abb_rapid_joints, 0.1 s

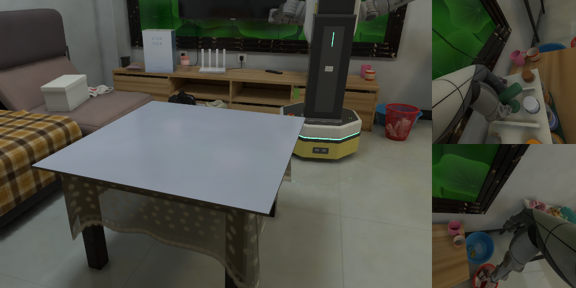R joints 53 111 -27 144 87 -99 104, 432 -440 905, 0 0 -100, 63 -78 0, 99, tips 9 -6 134, 25 109 135, 7 108 135, -11 109 131. L joints 74 34 -80 105 54 -51 41, 615 -85 624, 0 0 -100, -57 82 0, 17, tips 16 -34 134, 26 -68 135, 7 -67 134, -11 -47 60. Torso joints 423. Base. Camera -2353 350 1022, 90 14 -40, 16 -99 0
T_ROB_R: MoveAbsJ [53.0,110.7,-26.5,144.3,87.3,-99.3,104.2], vmax, fine, tool0;
T_ROB_R: g_MoveTo 99.0;
T_ROB_R: Set_thumb [9.3,-6.4,133.9];
T_ROB_R: Set_index [25.3,109.2,135.0];
T_ROB_R: Set_middle [6.8,108.4,135.1];
T_ROB_R: Set_ring [-11.2,109.0,131.3];
T_ROB_L: MoveAbsJ [74.5,33.7,-80.3,105.4,54.2,-51.3,41.1], vmax, fine, tool0;
T_ROB_L: g_MoveTo 17.2;
T_ROB_L: Set_thumb [15.9,-34.1,133.9];
T_ROB_L: Set_index [26.3,-67.6,135.3];
T_ROB_L: Set_middle [7.4,-67.3,134.5];
T_ROB_L: Set_ring [-10.9,-46.7,60.3];
Set_torso [423.4];
Set_base [0.0,0.0,0.0];

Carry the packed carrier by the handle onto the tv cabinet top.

T_ROB_R: g_MoveTo 99.3;
T_ROB_R: Set_thumb [9.1,-6.3,133.9];
T_ROB_R: Set_middle [6.8,108.5,135.1];
T_ROB_R: Set_ring [-11.2,109.2,131.3];
T_ROB_L: MoveAbsJ [74.3,33.7,-80.3,105.4,54.1,-51.2,41.2], vmax, fine, tool0;
T_ROB_L: g_MoveTo 22.9;
T_ROB_L: Set_thumb [14.9,-31.1,132.9];
T_ROB_L: Set_index [26.3,-72.6,135.3];
T_ROB_L: Set_middle [7.4,-73.3,134.5];
T_ROB_L: Set_ring [-10.9,-46.8,60.3];
Set_base [0.0,0.1,0.0];
